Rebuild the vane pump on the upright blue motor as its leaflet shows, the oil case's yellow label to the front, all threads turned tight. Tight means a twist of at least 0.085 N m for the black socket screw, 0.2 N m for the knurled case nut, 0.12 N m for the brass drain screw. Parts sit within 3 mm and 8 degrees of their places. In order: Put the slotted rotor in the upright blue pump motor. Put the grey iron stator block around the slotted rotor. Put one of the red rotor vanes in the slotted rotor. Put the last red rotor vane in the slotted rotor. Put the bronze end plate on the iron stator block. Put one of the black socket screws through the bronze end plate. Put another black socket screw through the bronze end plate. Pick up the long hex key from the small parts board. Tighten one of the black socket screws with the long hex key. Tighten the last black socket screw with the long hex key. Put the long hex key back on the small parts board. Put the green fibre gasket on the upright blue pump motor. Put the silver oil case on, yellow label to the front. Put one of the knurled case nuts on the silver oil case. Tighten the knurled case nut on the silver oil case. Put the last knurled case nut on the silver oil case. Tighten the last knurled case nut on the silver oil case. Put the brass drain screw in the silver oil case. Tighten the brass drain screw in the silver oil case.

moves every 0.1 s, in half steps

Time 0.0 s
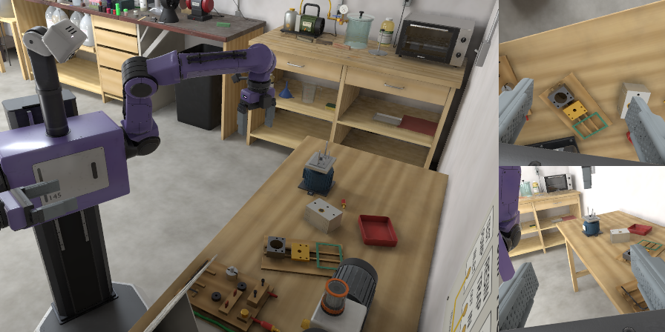C532 R405648445574507566567492426094e281654421 L516646534500600500580500560094e434603519

hold
R500496500 L500496500
R500486500e500486500 L500486500e500486500
R500470500e500470500 L500470500e500470500
R500452500e500454500 L500452500e500454500
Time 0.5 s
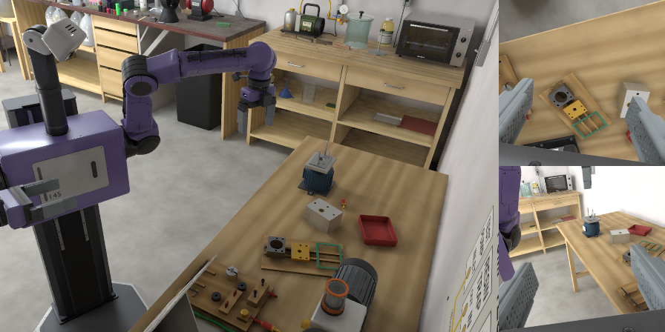C532 R405646445575507566567492426094e281652421 L516644534500600500580500560094e434601519

R500440502e500446500 L500440500e500446504
R500438502e500444500 L500438500e500446504
R500442500e500446500 L500444500e500448502
R500448500e500450500 L500450500e500450500
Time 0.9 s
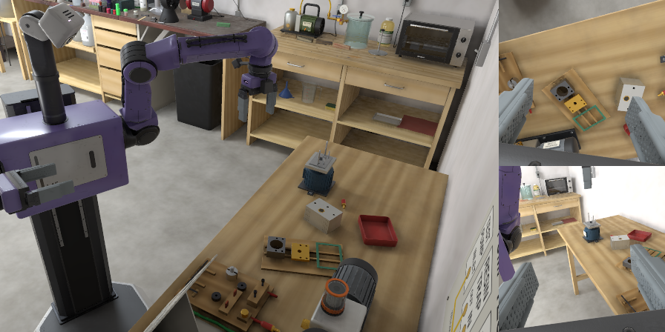C532 R405637445574507566567492426094e281642421 L516635534500600500580500560094e434592520

R500450500e500450500 L500450500e500450500
R500452500e500450500 L500450500e500450500
R500450500e500450500 L500448502e500450500
R500450500e500450500 L500448502e500450500
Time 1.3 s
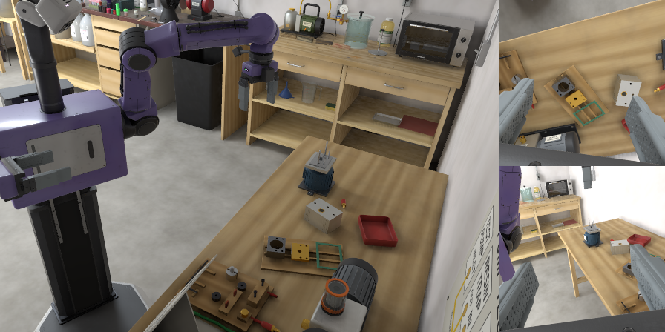C532 R405627445574507566567492426094e281634421 L516625534500600500580500560094e434583520

R500450500e500450500 L500452500e500450500
R500450500e500450500 L500452500e500450500
R500454500e498452500 L500456500e498450498
R500464500e498456500 L500464500e498454494
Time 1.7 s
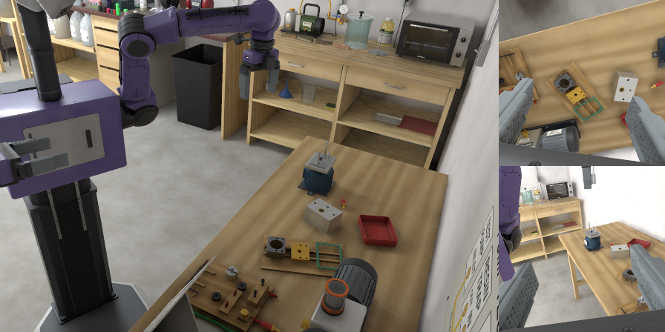C532 R405618445574507566567492426094e281625421 L516616534500600500580500560094e434575520

hold
hold
hold
L500498500
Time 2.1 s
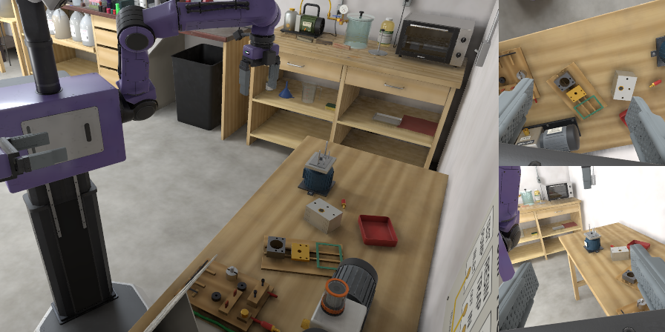C532 R405616445575507566567492426094e281622421 L516614534500600500580500560094e434571519

hold
hold
hold
L502504494498500500500
L509518483496502500500
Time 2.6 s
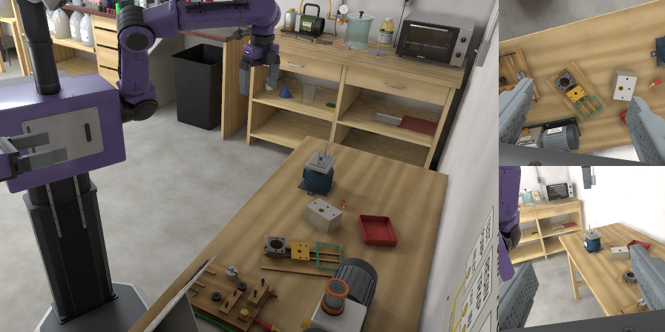C532 R405616445575507566567492426094e281622421 L516614534500600500580500560094e434571519

L520542465490502503500
L530568442484504505500e528504502
L537592420476504505500e537504508
L538614397470504506500e543506509
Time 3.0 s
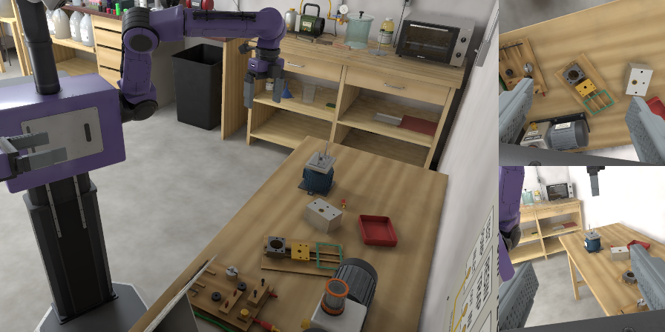C532 R405616445575507566567492426094e281621421 L520624525497600492581507558094e438572519

L532632376464502508500e551510509
L521646356459498511500e559514510
L510648339451492511500e565514520
L499636332441482512500e568512536
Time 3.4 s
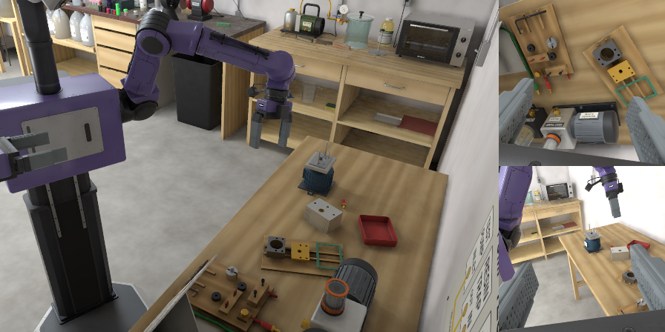C532 R405616445575507566567492426094e281621421 L525648502491595470580525555094e448574521

L491612328433472512500e571510554
L483584331431464514500e572512568
L474558335433456518500e573516576
L462534340439450524500e571520582
